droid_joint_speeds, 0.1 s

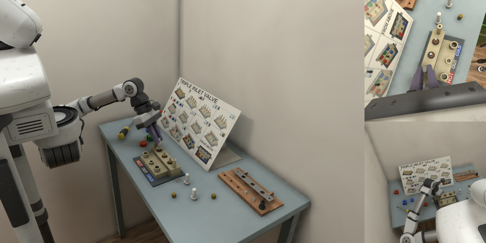R joints -89 77 68 135 77 88 14, 589 60 93, 24 -40 -89, -87 -50 0, 12. Torso joints 545. Base. Camera 208 -750 646, 46 75 -47, 86 -51 1

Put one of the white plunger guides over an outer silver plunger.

[-0.01, -0.03, 0.05, 0.01, 0.05, -0.02, 0.01, 0.93, 0.000, 0.000, 0.000, 0.00]
